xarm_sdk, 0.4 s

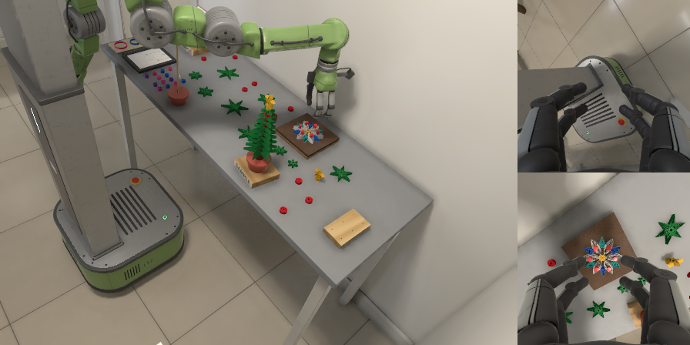R 540 -456 912, 7 -4 -100, -50 -87 0, 50, tips 18 -33 147, 18 33 146, -18 33 147, -18 -32 147. L -29 273 519, -33 -26 -91, 54 74 -41, 50, tips 18 33 147, 18 -33 147, -18 -33 147, -18 33 147. Base. Camera -320 -1008 1630, 52 45 -73, 75 -65 13
right.set_servo_cartesian([540.4, -455.7, 911.6, 180.0, -4.6, -30.0])
right.set_gripper_position(334)
right.move_thumb(18.4, -33.0, 146.7)
right.move_index(18.4, 32.6, 146.4)
right.move_middle(-18.4, 32.5, 146.8)
right.move_ring(-18.4, -32.3, 147.0)
left.set_servo_cartesian([-29.0, 272.7, 519.2, -155.8, -6.2, 141.0])
left.set_gripper_position(338)
left.move_thumb(18.4, 33.1, 146.6)
left.move_index(18.4, -33.0, 146.7)
left.move_middle(-18.4, -33.0, 146.7)
left.move_ring(-18.4, 32.8, 146.7)
base.move(0.0, 0.0, 0.0)

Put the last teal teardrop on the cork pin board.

right.set_servo_cartesian([521.4, -439.9, 926.5, 180.0, -0.2, -30.2])
right.set_gripper_position(336)
right.move_thumb(18.4, -32.5, 146.7)
right.move_index(18.4, 32.6, 146.3)
right.move_middle(-18.4, 32.4, 146.7)
right.move_ring(-18.4, -32.3, 146.9)
left.set_servo_cartesian([-29.1, 272.9, 519.0, -155.9, -6.1, 141.0])
left.move_thumb(18.4, 32.9, 146.5)
left.move_index(18.4, -33.3, 146.7)
left.move_middle(-18.4, -33.3, 146.7)
left.move_ring(-18.4, 33.1, 146.7)
base.move(0.1, -0.2, 0.0)
